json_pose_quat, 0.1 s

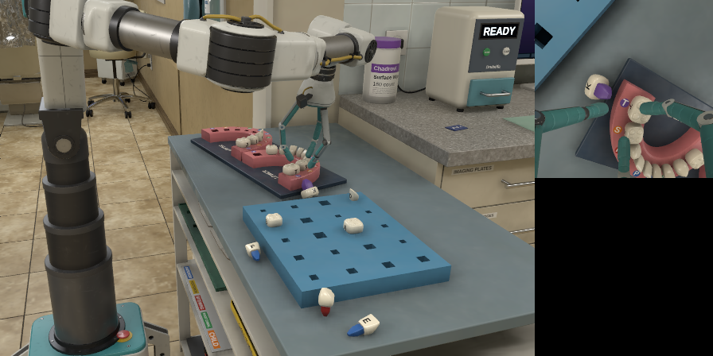R 532 -182 88, -7 19 -98, -24 95 20, 44, tips 0 -28 199, 25 14 200, -25 14 200. Base. Camera 65 -1328 527, 29 88 -37, 95 -31 2
{"arm": {"position": [0.532, -0.182, 0.088], "rotation": [0.025, 0.123, -0.987, -0.097], "gripper": 0.044, "thumb": [0.000, -0.028, 0.199], "index": [0.025, 0.014, 0.200], "middle": [-0.025, 0.014, 0.200]}, "base": [0.000, 0.000, 0.000]}

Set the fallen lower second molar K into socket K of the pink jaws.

{"arm": {"position": [0.537, -0.219, 0.068], "rotation": [0.031, 0.113, -0.986, -0.115], "thumb": [0.000, -0.029, 0.200], "index": [0.025, 0.015, 0.200]}}
